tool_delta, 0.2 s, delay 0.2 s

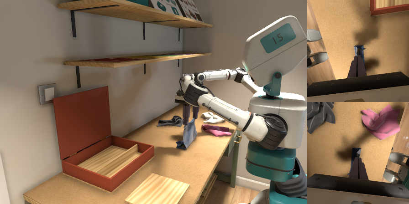R 266 445 1352, -5 100 -1, 87 4 -50, 2. L 185 433 1211, -1 100 5, -87 -3 50, 2. Base. Camera 596, 0 25 97, 100 1 0

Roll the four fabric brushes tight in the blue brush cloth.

R500498484500499500498 L499501483500501500499 B500500500
